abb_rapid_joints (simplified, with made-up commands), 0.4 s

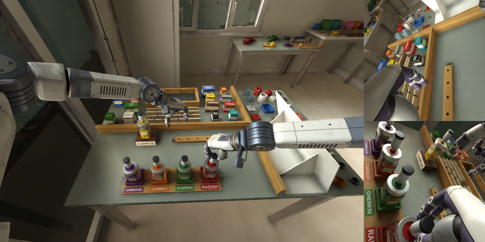R joints 99 58 -125 127 57 -32 36, 426 -141 176, -4 2 -100, 64 77 0, 15, tips 11 30 123, 22 60 125, 3 61 125, -10 43 56, -22 41 51. L joints 104 22 -123 87 109 -27 -5, 596 2 221, 0 0 -100, -50 87 0, 74, tips 15 -2 124, 24 -91 126, 6 -91 125, -10 -40 66, -22 -39 59. Torso joints 866. Base. Camera 130 -3 699, 70 -3 -72, -4 -100 0
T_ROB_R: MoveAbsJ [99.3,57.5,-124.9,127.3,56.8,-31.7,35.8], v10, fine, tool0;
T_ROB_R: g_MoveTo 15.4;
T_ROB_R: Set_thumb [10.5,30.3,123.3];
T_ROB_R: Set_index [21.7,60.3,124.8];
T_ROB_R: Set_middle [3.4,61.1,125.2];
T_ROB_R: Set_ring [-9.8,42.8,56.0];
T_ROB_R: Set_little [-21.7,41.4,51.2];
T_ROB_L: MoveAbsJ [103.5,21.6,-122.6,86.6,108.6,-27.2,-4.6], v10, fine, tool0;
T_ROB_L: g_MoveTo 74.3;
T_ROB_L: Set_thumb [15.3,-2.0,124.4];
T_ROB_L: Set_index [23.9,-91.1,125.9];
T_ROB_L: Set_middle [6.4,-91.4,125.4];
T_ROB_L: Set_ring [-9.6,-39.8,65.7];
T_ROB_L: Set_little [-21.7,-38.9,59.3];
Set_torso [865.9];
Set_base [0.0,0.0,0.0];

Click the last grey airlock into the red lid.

T_ROB_R: MoveAbsJ [98.8,57.4,-124.7,127.2,56.1,-31.9,36.2], v10, fine, tool0;
T_ROB_R: g_MoveTo 0.4;
T_ROB_R: Set_thumb [18.6,69.3,105.3];
T_ROB_R: Set_index [19.9,41.0,116.6];
T_ROB_R: Set_middle [5.2,42.6,116.0];
T_ROB_R: Set_ring [-9.9,42.9,55.6];
T_ROB_R: Set_little [-21.1,40.6,52.1];
T_ROB_L: MoveAbsJ [103.6,21.7,-122.7,86.8,108.5,-27.0,-4.4], v10, fine, tool0;
T_ROB_L: g_MoveTo 74.1;
T_ROB_L: Set_thumb [15.4,-2.1,124.4];
T_ROB_L: Set_middle [6.3,-92.1,124.9];
T_ROB_L: Set_ring [-9.6,-39.9,65.8];
T_ROB_L: Set_little [-21.6,-38.9,59.4];
Set_base [0.0,0.1,0.0];
